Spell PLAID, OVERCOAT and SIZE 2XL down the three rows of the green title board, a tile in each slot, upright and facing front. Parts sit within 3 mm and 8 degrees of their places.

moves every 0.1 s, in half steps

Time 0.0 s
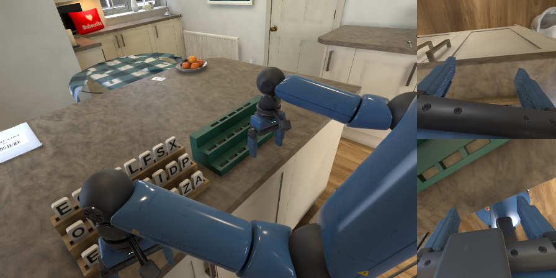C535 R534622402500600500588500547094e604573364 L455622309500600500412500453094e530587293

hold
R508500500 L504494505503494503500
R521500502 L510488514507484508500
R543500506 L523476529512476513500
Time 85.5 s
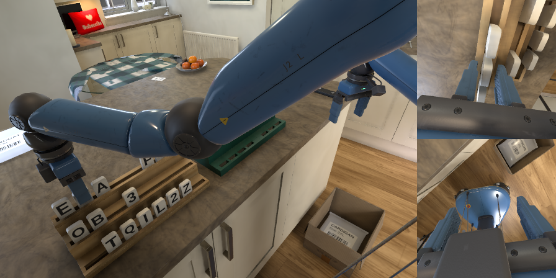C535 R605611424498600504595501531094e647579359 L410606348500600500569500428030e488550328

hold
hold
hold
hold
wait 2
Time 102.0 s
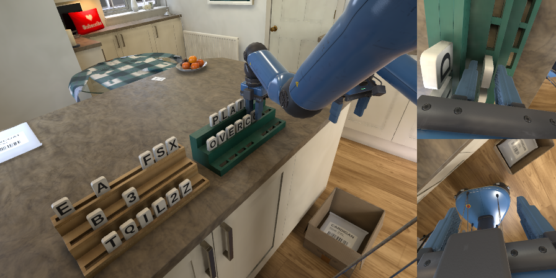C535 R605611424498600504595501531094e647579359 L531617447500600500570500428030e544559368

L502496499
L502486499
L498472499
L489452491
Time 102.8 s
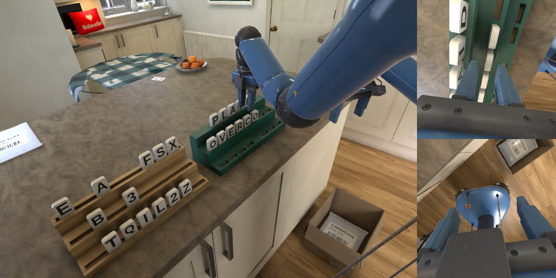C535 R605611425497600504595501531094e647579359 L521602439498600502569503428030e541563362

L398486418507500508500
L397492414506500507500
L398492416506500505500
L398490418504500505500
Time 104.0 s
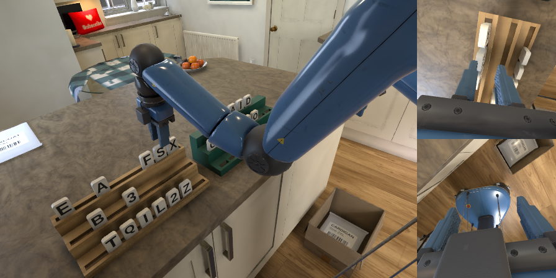C535 R605611424497600504595501531094e647579359 L452595383491599510569514429030e518569336

L398490418497500497500
L398490418495500497500
L401490421493500498500
L415496431493500496500
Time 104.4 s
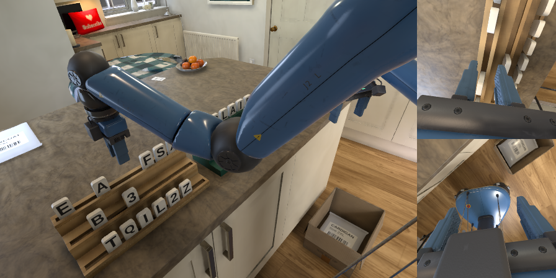C535 R605611424497600504595501531094e647579359 L430592365494600507569509428030e503561332

L431504443492500494500
L456512465491500492500
L478514483491500492500
L492508494
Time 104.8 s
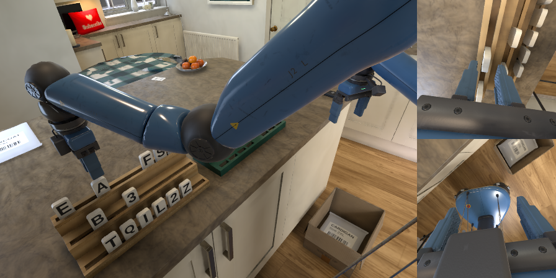C535 R605611424498600504595501531094e647579359 L419595356500600501569500428030e493554331

hold
hold
L502500499
L502502499
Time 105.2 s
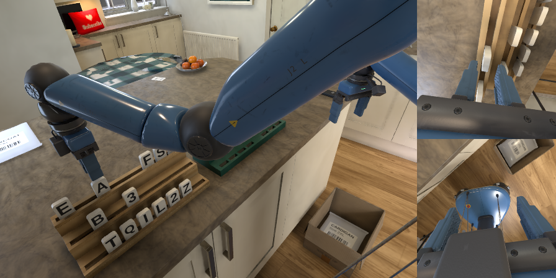C535 R605611424497600504595501531094e647579359 L419595356500600500569500428030e493553331

L500510500
L500520500
L500534500
L500542500
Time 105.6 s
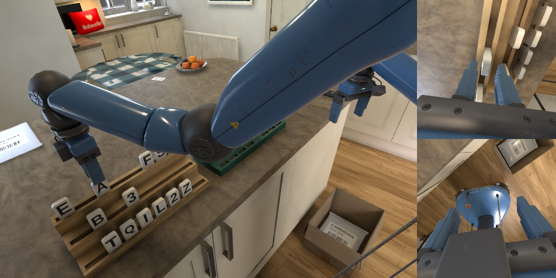C535 R605611424498600504595501531094e647579359 L419600356500600500569500428030e493554331

L502536499
L502524499500500500470
L500514500
L500508500
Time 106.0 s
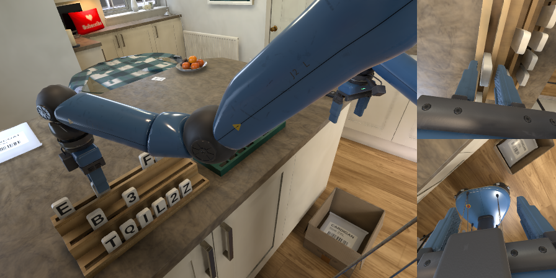C535 R605611424498600504595501531094e647579359 L419606356501600500569500428030e494555331

hold
hold
hold
hold
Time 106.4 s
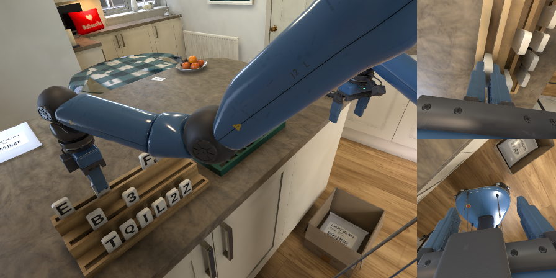C535 R605611424498600504595501531094e647579359 L419606356500600500569500428011e494555331

hold
hold
L500488500506500507500
L503472497510500512500
L505450496512500511500
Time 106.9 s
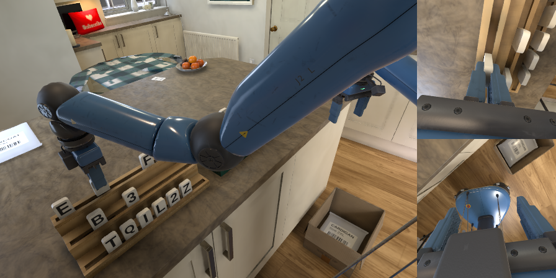C535 R605611425498600504595501531094e647579359 L419602356495600505569507428011e497558329

L508432500512500511500
L523430514511500509500
L542442529509500508500
L565466550506500507500
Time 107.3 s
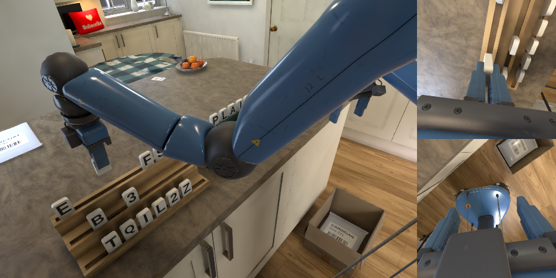C535 R605611424498600504595501531094e647579359 L426588360487598513568519429011e502562328

L583486569506500505500
L594500578505500503500
L599506579
L599506579502500501500
